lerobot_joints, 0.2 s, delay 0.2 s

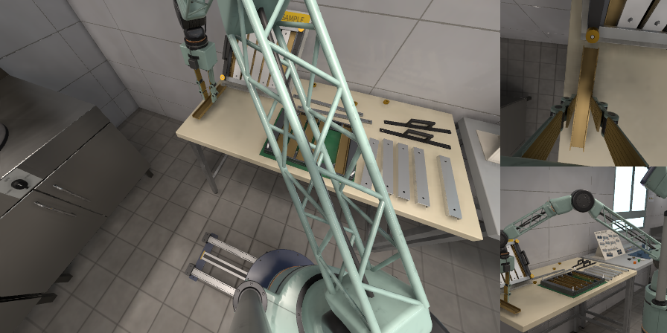R joints -49 54 68 0 58 51, 676 730 51, 0 0 -100, -3 -100 0, 39. Torso joints 41. Base. Camera 42 236 634, 47 20 -86, 39 -92 0
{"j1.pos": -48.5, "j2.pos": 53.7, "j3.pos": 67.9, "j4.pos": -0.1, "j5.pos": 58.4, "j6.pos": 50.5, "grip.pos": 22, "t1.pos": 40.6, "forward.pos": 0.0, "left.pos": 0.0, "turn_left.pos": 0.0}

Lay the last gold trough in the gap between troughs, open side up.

{"j1.pos": -49.5, "j2.pos": 51.5, "j3.pos": 69.8, "j4.pos": -0.1, "j5.pos": 58.8, "j6.pos": 51.5, "grip.pos": 15, "t1.pos": 40.6, "forward.pos": 0.0, "left.pos": -0.1, "turn_left.pos": 0.0}
